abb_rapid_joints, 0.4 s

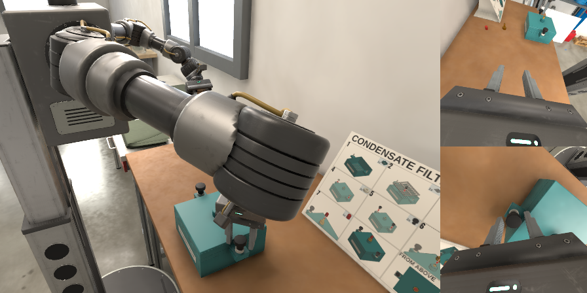R joints 76 68 -106 130 -71 -22 103, 322 -394 930, 0 0 -100, -73 69 0, 44. L joints 79 60 -103 100 -29 36 48, 487 240 1035, -2 -85 -53, -100 1 1, 40. Torso joints 856. Base. Camera 81 -813 1454, 36 80 -48, 91 -41 0
T_ROB_R: MoveAbsJ [76.4,67.6,-105.8,130.3,-70.8,-22.0,103.0], vmax, fine, tool0;
T_ROB_R: g_MoveTo 43.9;
T_ROB_L: MoveAbsJ [79.3,60.4,-103.4,99.8,-29.2,35.8,48.0], vmax, fine, tool0;
T_ROB_L: g_MoveTo 40.0;
Set_torso [855.8];
Set_base [0.0,0.0,0.0];

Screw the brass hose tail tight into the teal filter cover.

T_ROB_R: MoveAbsJ [78.6,68.0,-104.9,132.3,-73.3,-20.1,105.2], vmax, fine, tool0;
